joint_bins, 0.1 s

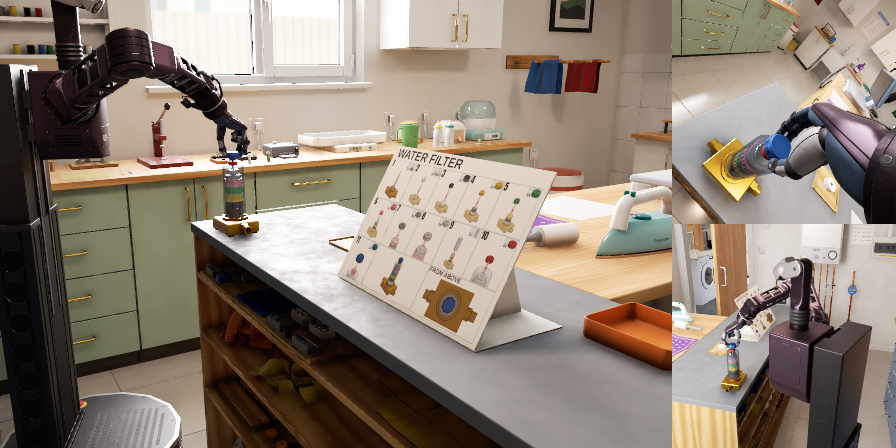R joints 124 52 -124 126 76 -45 48, 452 -108 211, -1 0 -100, 83 55 -1, 30, tips 11 19 104, 20 62 105, 5 61 105, -8 34 49, -18 33 44. Torso joints 724. Base. Camera 447 -1765 419, 16 96 -24, 99 -17 -1

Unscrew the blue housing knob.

121 130 135 116 165 128 65 48 128 129 128 128 127 128 128 128 128 128 128 128 128 128 128 128 128 128 128
